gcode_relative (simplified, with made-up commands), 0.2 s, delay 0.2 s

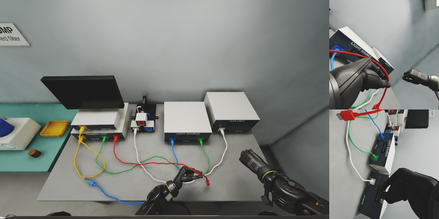R 333 -372 1021, 58 -50 -64, 64 76 -1, 0, tips 12 34 103, 15 43 105, 5 37 57, -8 35 50, -18 34 46. L 264 -152 992, -4 -100 4, -100 4 -6, 0, tips 13 -34 106, 13 -46 106, 5 -38 52, -9 -36 47, -18 -35 43. Base. Head 0 50. Camera 128 -2 1590, 65 0 -76, 0 -100 0

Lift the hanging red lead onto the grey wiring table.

T2 G91 G1 X-2.8 Y7.1 Z-17.8 A2.2 B0.2 C0.3 S0.1
